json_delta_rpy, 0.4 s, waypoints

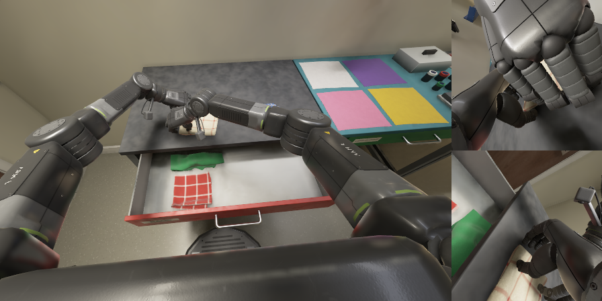R 548 137 863, 35 4 -93, -2 100 4, 34, tips 15 22 124, 21 71 126, 4 72 125, -13 72 122, -27 73 110. L 648 124 863, 32 -10 -94, 2 100 -10, 34, tips 15 -23 124, 21 -71 125, 4 -71 126, -12 -72 122, -28 -74 109. Base. Head -5 56. Camera 72 -5 1411, 54 -5 -84, -9 -100 0

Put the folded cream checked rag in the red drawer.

{"right": {"position": {"x": 0.1, "y": 0.2, "z": -7.0}, "grip": 0.35, "thumb": {"thumb_x": 0.1, "thumb_y": 0.2, "thumb_z": 0.0}, "index": {"index_x": 0.0, "index_y": -0.1, "index_z": -0.8}, "middle": {"middle_x": 0.0, "middle_y": 0.1, "middle_z": 0.0}, "ring": {"ring_x": 0.0, "ring_y": 0.1, "ring_z": 0.0}, "little": {"little_x": -0.1, "little_y": -0.7, "little_z": 0.0}}, "left": {"position": {"x": -1.1, "y": -1.0, "z": -7.2}, "grip": 0.36, "thumb": {"thumb_x": 0.1, "thumb_y": 0.2, "thumb_z": 0.0}, "index": {"index_x": -0.1, "index_y": 0.3, "index_z": 0.5}, "middle": {"middle_x": 0.0, "middle_y": -0.5, "middle_z": 0.0}, "ring": {"ring_x": 0.0, "ring_y": -0.5, "ring_z": 0.0}, "little": {"little_x": 0.0, "little_y": -0.2, "little_z": 0.0}}, "base": {"forward": 0.0, "left": -0.1, "turn_left": 0.0}, "head": {"pan": 0.2, "tilt": 0.0}}
